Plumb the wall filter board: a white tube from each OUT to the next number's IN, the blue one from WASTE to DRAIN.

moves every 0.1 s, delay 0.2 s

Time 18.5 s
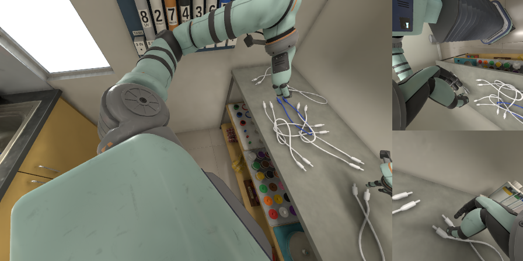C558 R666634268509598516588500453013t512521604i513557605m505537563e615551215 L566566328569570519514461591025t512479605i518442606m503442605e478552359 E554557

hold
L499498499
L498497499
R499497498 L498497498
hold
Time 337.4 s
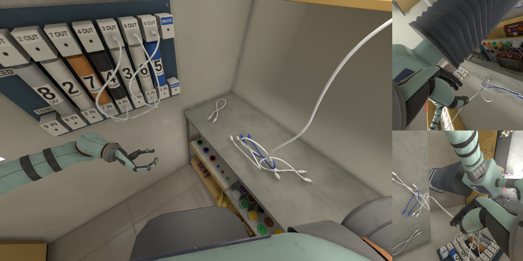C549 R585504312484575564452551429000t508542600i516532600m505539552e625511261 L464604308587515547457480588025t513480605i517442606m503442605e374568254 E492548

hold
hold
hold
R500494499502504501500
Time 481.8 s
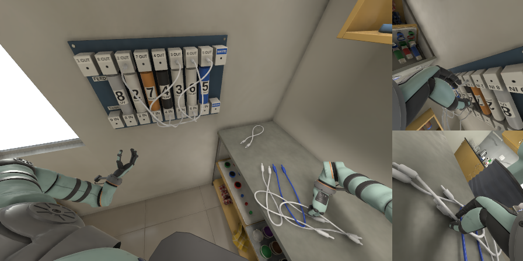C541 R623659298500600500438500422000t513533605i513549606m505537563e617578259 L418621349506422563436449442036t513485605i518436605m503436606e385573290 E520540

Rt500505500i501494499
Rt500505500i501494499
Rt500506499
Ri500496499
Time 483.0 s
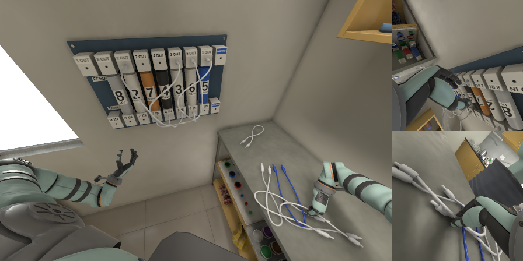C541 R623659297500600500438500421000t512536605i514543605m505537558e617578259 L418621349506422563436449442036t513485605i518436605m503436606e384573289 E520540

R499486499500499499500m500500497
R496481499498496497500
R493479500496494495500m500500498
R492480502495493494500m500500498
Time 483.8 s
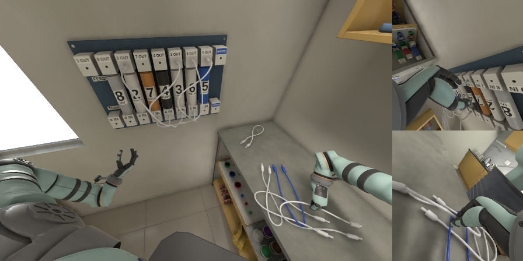C541 R620647298511599493448500415000t513536605i514543605m505537553e619570260 L418621349506422563436449442036t513485605i518436605m503436606e385573289 E520540

R500498498
hold
hold
hold
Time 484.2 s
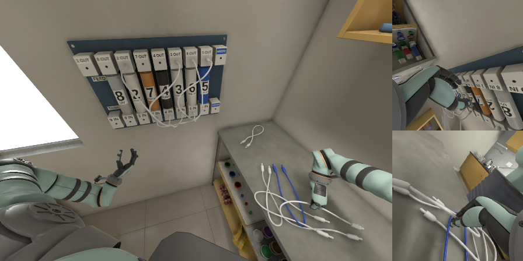C541 R619646298513599493450500413000t512536605i514543605m505538553e619568261 L418621349506422563436449442036t513485605i518436605m503436606e385573289 E520540

hold
hold
R499499499
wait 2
R500498500500498499500
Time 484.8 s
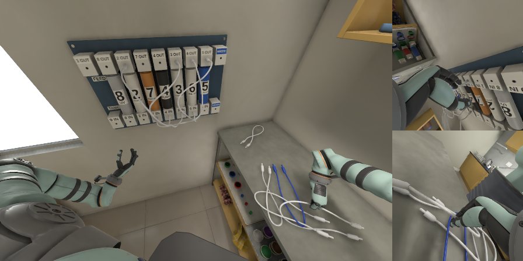C541 R619646298513599492450500414000t512536605i514543605m505538553e619568261 L418621349506422563436449442036t513485605i518436605m503436606e385573289 E520540

R497495505500490498500
R494492510500481497500
R492491512499477497500
R492491513499476497500
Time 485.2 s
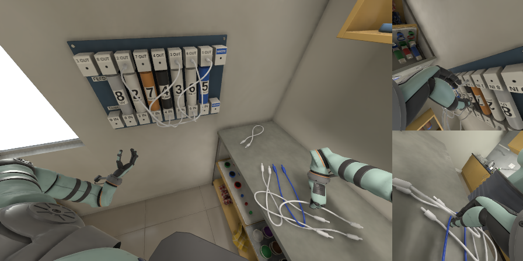C541 R618645300514599493456500410000t512536605i514543605m505538553e618567262 L418621349506422563436449442036t513485605i518436605m503436606e384573289 E520540

R493491513500476496500
R493491512500476496500
R492492511500476497500
R490494511500476498500
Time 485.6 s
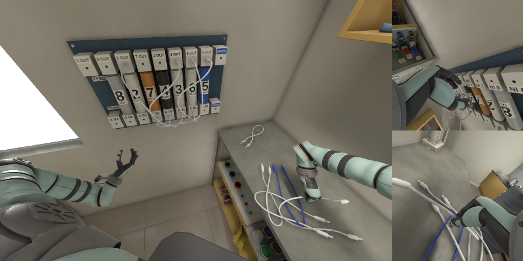C541 R615642306521598499491501400000t512536605i514543605m505538553e614563269 L418621349506422563436449442036t513485605i518436605m503436606e385573289 E520540

R489496511500476499500
R488497510500476499500
R487497510500476499500
R486498509500477500500e495497505
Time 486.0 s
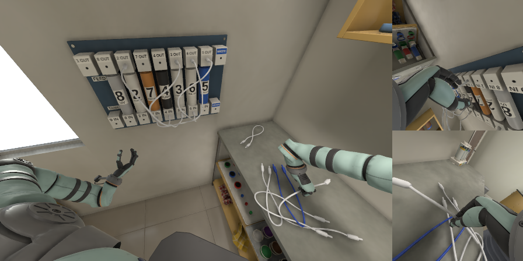C541 R611640312523597507528500404000t512536605i514543605m505538553e610558273 L418621349506422563436449442036t513485605i518436605m503436606e385573289 E520540

R486498509500477501500
R487498510500476500500
R487498510501476500500
R486499509500476501500
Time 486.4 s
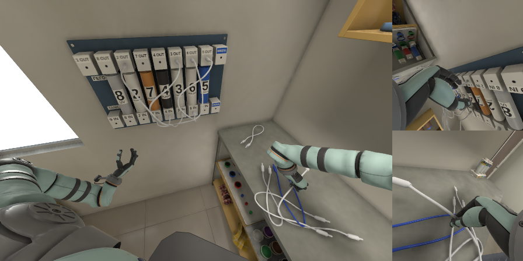C541 R605639316519597515561500421000t513536605i514543605m505538553e607555275 L418620349506422563436449442036t513485605i518436605m503436606e385573289 E520540

R486500508499476501500
R487501508499476500500
R487503507499476500500
R487505505498476501500
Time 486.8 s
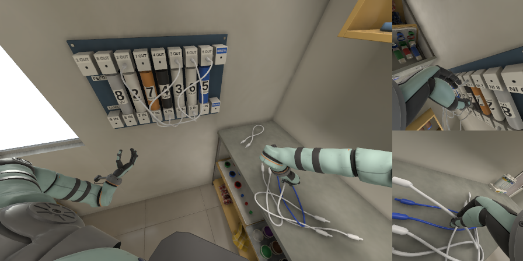C541 R598639321512597520586500449000t513536605i514543605m505538553e605553277 L418620349506422563436449442036t513485605i518436605m503436606e385573289 E520540

R488506505498476501500
R488506505498476500500
R487506504497477500500e498504501
R487506505497477501500
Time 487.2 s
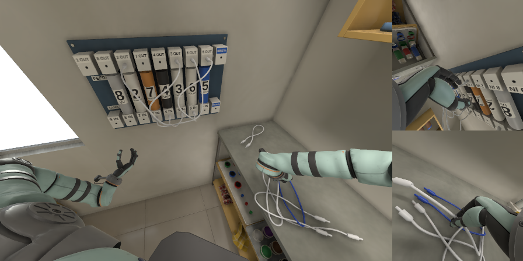C541 R592642325504598520599499484000t512536605i514543605m505538553e604552278 L418620349506422563436449442036t513485605i518436605m503436606e385573289 E520540

R488507505497479501500
R490508504497482500500
R493511504495487499500
R496514504493492499500
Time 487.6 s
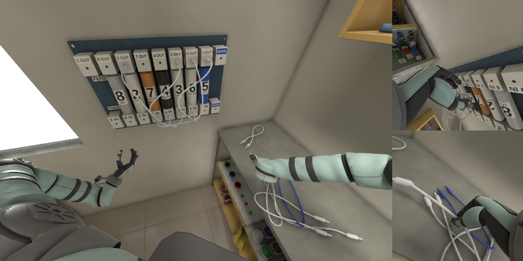C541 R586646327497599515598500519000t512536605i514543605m505538553e603553278 L418621349506422563436449442036t513485605i518436605m503436606e385573289 E520540

R498513503493496498500
R499511502494498498500
R500507501496499499500
R500503500498499499500
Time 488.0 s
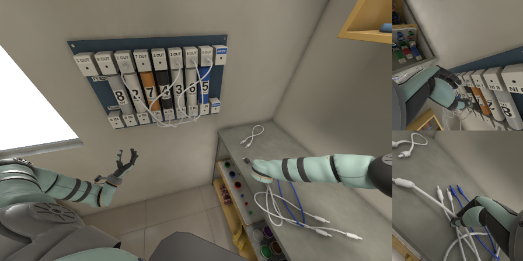C541 R583652329498600505595500533000t512536605i514543605m505538553e599557280 L418621349506422563436449442036t513485605i518436605m503436606e385573289 E520540

hold
R501500499499500500500
hold
hold
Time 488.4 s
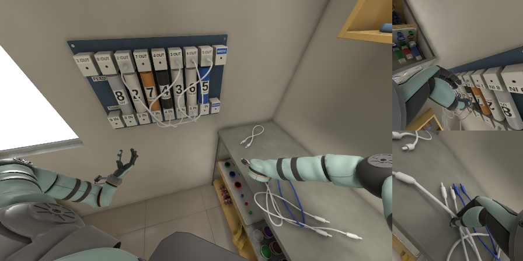C541 R583654330500600501594500534000t512536605i514543605m505538553e597559281 L418621349506422563436449442036t513485605i518436605m503436606e385573289 E520540

hold
R501501498500505500500
R502503498500510500500
R503504498500511500500
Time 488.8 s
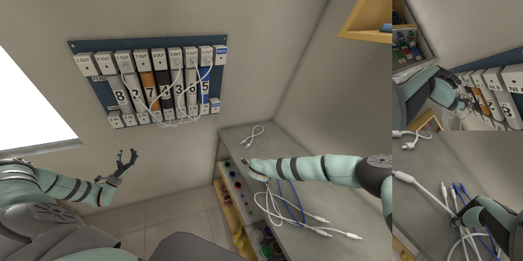C541 R583655330500600500595500533000t512536605i514543605m505538553e597560282 L418621349506422563436449442036t513485605i518436605m503436606e385573289 E520540

R503504498500510499500t504531485i506473484
R501502498500506499500t502521491i503481491m500499502
R501500499501502500500t501501498i500499498m500499503
R501499499t501487499i499512500m500499508
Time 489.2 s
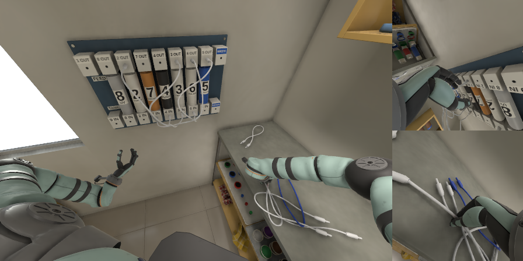C541 R584657329500600500598500518000t512537605i514543605m505538553e595563282 L418621349506422563436449442036t513485605i518436605m503436606e385573289 E520540

Rt500485499i498514500m500500506
Ri498514500
Ri499509500m500500502
Rt500498500i500505499
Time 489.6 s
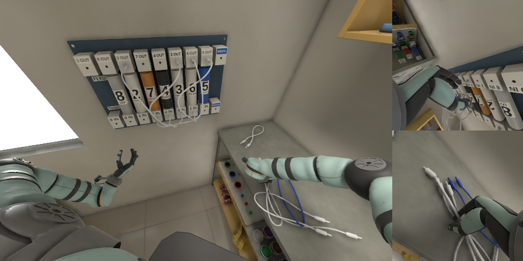C541 R584657329500600500599500517007t513526605i513554605m505537560e594563282 L418621349506422563436449442036t513485605i518436605m503436606e385573289 E520540

R500496499
R501484499i500499500m500500501
R501472499
R502467499i500497501
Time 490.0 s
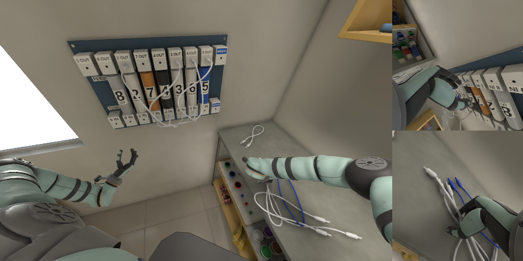C541 R584656329500600500599500517014t513522604i513560604m505537561e595563282 L418621349506422563436449442036t513485605i518436605m503436606e385573289 E520540

R505468501500501500500t500503500i501500500
R513474506502503500500t500499500i500498500
R522482511503504500500
R533490517505506500500
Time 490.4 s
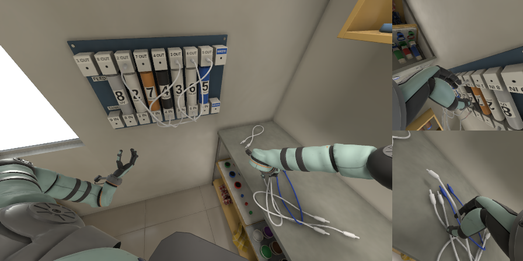C541 R586643330500600501599500516012t513523604i513559605m505537562e598552282 L418621349506422563436449442036t513485605i518436605m503436606e385573289 E520540

R542496522507508500500
R545498523508508500500i500499500
R545498523509508500500
R542497521508508500500
